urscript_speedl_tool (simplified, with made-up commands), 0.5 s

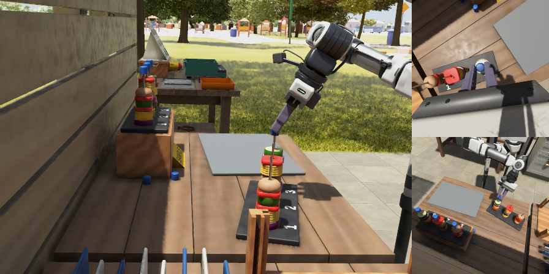R 175 231 974, -45 88 13, 27 0 96, 19. Base. Camera 403, 1 26 97, 100 -3 0

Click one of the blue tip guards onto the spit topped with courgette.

speedl(in_tool([-0.010, 0.000, 0.020, 0.00, 0.00, 0.00]), a=5)
rq_move(255)
set_base([0.000, 0.000, 0.000])
